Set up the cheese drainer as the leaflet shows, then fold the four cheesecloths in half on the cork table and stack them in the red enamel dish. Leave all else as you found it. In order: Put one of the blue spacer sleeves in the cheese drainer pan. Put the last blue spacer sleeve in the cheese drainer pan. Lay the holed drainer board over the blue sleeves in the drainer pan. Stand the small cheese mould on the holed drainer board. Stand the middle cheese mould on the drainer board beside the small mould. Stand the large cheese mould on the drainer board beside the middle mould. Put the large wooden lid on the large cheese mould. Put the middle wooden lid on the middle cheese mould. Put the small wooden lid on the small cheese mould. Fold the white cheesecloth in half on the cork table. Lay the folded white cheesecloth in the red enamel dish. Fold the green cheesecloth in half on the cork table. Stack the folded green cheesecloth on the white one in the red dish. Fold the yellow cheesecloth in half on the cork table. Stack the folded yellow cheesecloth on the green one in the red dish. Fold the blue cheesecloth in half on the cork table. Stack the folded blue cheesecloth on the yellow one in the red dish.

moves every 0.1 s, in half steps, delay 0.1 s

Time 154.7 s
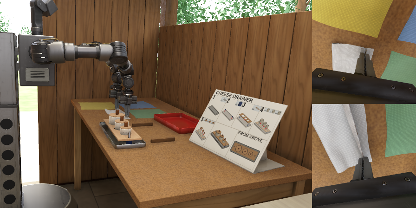C511 R457614694500600500592500539002e445514642 L433614744500600500592500539002e389514774

R489504494 L490504495
R490504495 L490504495
R492504497 L492504497
R492504497500500500510 L493504498500500500510
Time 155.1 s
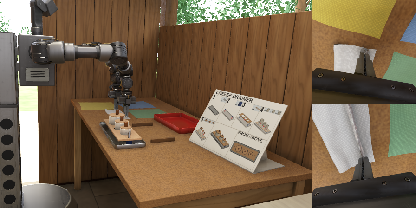C511 R455615693500600500592500539002e445514641 L432615744500600500592500539002e388515774

L496502500
hold
hold
R500500500500500500512 L500500500500500500512
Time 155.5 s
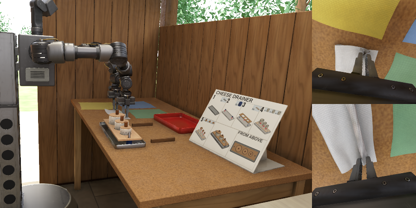C511 R454615693500600500592500539012e446514641 L431615743500600500592500539012e388515775

R501498502 L500498500
R501496502500500500510 L502498499500500500510
R503494501 L503494501
R503490501500500500506 L503490501500500500506
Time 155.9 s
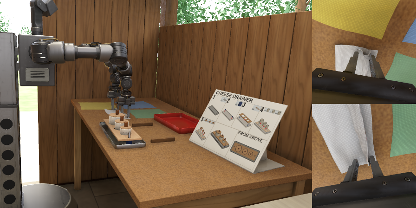C511 R454615693500600500592500539034e446514641 L431615744500600500592500539034e388515775

R500484500 L501484502
R500478500500500500504 L500478500500500500504
R497468499 L497468499
R495460498 L495460498
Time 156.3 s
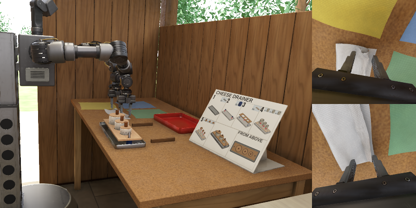C511 R454612693500600500592500539044e446512640 L431612744500600500592500539044e388513775

R490452495 L489452494
R484448493 L484448493e491460506
R477448490 L477448490e488458509
R469452486498500501503 L470450488500500500503e487458510
